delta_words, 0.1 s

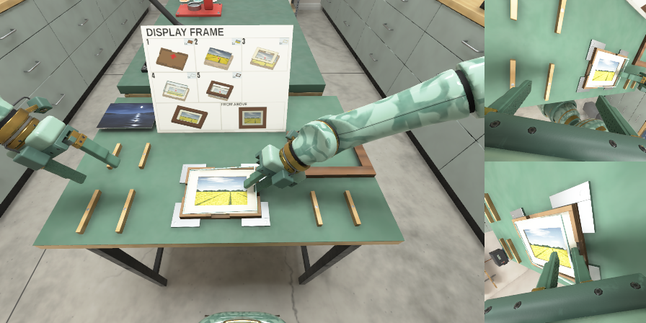R 27 462 284, -62 79 -2, 79 62 0, 22. L -312 367 264, 50 87 2, 87 -50 0, 110. Base. Head 0 52. Camera 499, 0 79 61, 100 0 0

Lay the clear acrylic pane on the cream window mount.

R right 2 down 2 tipright 4 close 1 L right 0 E501500
